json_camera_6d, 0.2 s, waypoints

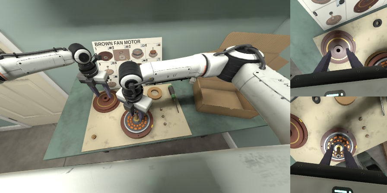R -41 95 475, 0 59 81, 87 40 -29, 40. L -244 -9 574, 0 59 81, 100 7 -5, 60. Base. Camera 533, 0 -59 -81
{"right": {"position": [-0.041, 0.095, 0.475], "rotation": [0.488, -0.706, 0.513, 0.873, 0.395, -0.286], "gripper": 0.040}, "left": {"position": [-0.244, -0.009, 0.574], "rotation": [0.084, -0.807, 0.584, 0.996, 0.066, -0.052], "gripper": 0.060}, "base": [0.000, 0.000, 0.000]}

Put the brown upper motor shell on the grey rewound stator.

{"right": {"position": [-0.035, 0.069, 0.438], "rotation": [0.484, -0.708, 0.514, 0.875, 0.392, -0.284], "gripper": 0.040}, "left": {"position": [-0.245, 0.004, 0.592], "rotation": [0.084, -0.807, 0.584, 0.996, 0.066, -0.052], "gripper": 0.060}, "base": [0.000, 0.000, 0.000]}
